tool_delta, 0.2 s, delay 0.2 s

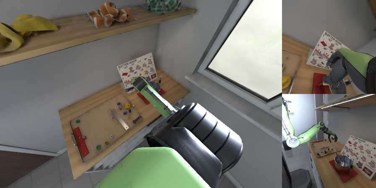R -35 565 499, 5 98 18, -24 -16 96, 37, tips 15 21 124, 23 73 125, 6 73 125, -10 40 66. Base. Head -41 53. Camera 800, 0 80 61, 100 0 0

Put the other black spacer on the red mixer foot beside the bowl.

R569440541503511479500t500501500i500499500m500500500r500500500 E500500
